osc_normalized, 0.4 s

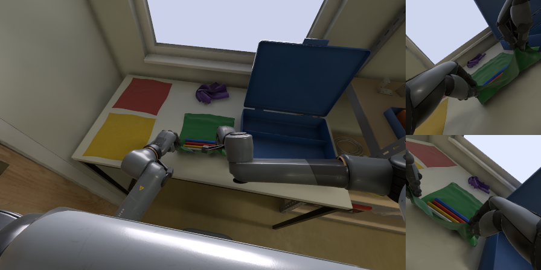R 476 9 884, 3 11 -99, 99 14 4, 0, tips 15 42 123, 24 49 124, 6 50 126, -13 47 121. L 453 177 868, 34 -15 -93, -93 12 -36, 0, tips 17 -42 125, 24 -54 126, 6 -50 126, -13 -47 121. Base. Head 10 56. Camera 120 12 1475, 55 10 -83, 17 -99 0

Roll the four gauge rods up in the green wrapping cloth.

[0.058, 0.004, 0.009, -0.006, 0.042, 0.001, 1.00, 0.000, 0.000, 0.000, 0.000, 0.000, 0.000, 0.000, 0.000, 0.000, 0.000, 0.000, 0.000, 0.055, 0.000, 0.019, -0.006, 0.095, -0.013, 1.00, 0.000, 0.000, 0.000, 0.000, 0.000, 0.000, 0.000, 0.000, 0.000, 0.000, 0.000, 0.000, 0.000, 0.000, 0.000, 0.000, 0.000]
